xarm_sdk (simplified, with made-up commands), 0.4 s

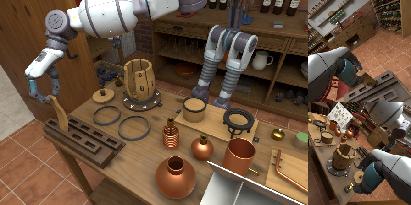R 561 -256 267, -1 0 -100, 64 77 0, 60, tips 21 18 153, 29 98 154, 6 98 155. L 971 -65 241, 8 3 -100, -94 -33 -9, 21, tips 22 -38 153, 29 -78 154, 6 -80 154. Base. Camera 996 644 654, -44 -63 -64, -79 61 -6
right.set_servo_cartesian([560.9, -256.5, 267.3, -179.7, -0.3, 140.0])
right.set_gripper_position(427)
right.move_thumb(21.1, 17.7, 153.2)
right.move_index(29.4, 97.6, 154.3)
right.move_middle(6.0, 98.1, 154.6)
left.set_servo_cartesian([970.7, -65.0, 241.3, -175.1, 0.1, -70.6])
left.set_gripper_position(150)
left.move_thumb(21.6, -37.7, 153.0)
left.move_index(29.5, -78.4, 154.5)
left.move_middle(6.0, -79.8, 154.2)
base.move(0.0, 0.0, 0.0)

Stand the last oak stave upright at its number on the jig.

right.set_servo_cartesian([561.1, -256.6, 267.5, -179.8, -0.3, 140.0])
right.move_thumb(21.2, 17.4, 153.2)
right.move_index(29.4, 97.0, 154.3)
right.move_middle(6.0, 97.5, 154.6)
left.set_servo_cartesian([972.4, -64.7, 222.3, -175.0, 0.0, -70.6])
left.set_gripper_position(105)
left.move_thumb(21.6, -41.5, 152.7)
left.move_index(29.4, -73.7, 154.3)
left.move_middle(5.9, -75.5, 154.3)
base.move(0.1, 0.1, 0.0)
